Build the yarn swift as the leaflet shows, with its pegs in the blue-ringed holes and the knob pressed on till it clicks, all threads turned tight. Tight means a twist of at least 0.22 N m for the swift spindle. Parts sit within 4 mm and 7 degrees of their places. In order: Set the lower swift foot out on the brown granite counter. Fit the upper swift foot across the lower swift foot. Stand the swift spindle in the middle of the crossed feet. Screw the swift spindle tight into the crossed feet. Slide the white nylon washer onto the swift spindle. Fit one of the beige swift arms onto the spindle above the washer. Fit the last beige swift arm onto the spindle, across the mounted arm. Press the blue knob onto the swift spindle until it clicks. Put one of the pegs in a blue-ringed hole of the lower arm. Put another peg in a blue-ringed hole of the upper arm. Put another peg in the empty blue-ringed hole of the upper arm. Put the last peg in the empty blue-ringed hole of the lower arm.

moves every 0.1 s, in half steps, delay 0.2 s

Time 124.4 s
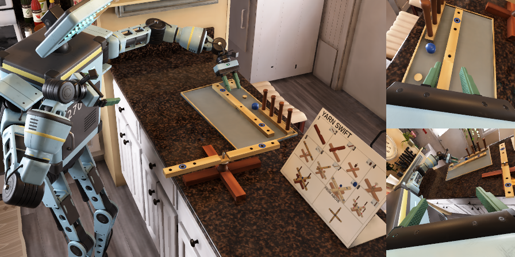C536 R431702590552540576565538435110e378738504 L552780724535570437413499451044e458725760

hold
L506512491502500500500
L513526479502500498500
L517536473
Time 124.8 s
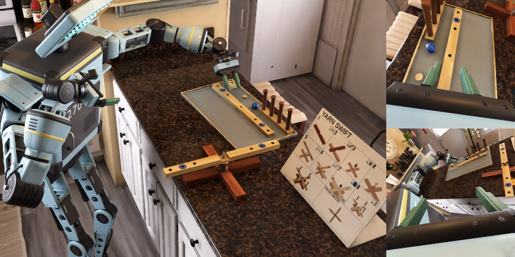C536 R431702590552540576565538435110e378738504 L552780724534570437413499451044e459725760

L517540473
L512544478
L506544487
L503538495500500498500
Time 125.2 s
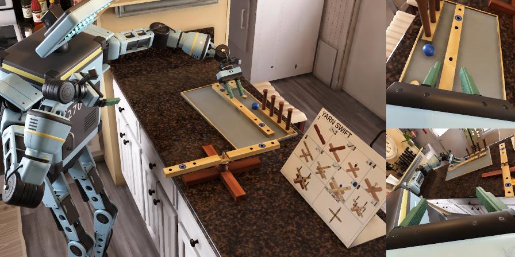C536 R431702590552540576565538435110e378738504 L556788719535570437413500451044e462728755

L500532498
L500524500
L500516500
L500510500
